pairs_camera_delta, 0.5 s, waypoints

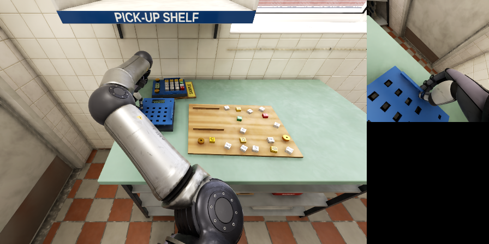R -197 -64 640, 26 78 57, -96 18 20, 1, tips 12 31 105, 20 45 105, 6 46 105, -8 36 47. Base. Head -67 45. Camera 463, 0 -71 -70

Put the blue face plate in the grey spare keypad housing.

position x=+1 y=+10 z=+10 rotation rx=+0.0 ry=+0.7 rz=+0.0 grip=-1 thumb thumb_x=+4 thumb_y=+23 thumb_z=-10 index index_x=-2 index_y=-7 index_z=-3 middle middle_x=-1 middle_y=-8 middle_z=-5 ring ring_x=+0 ring_y=+0 ring_z=+0
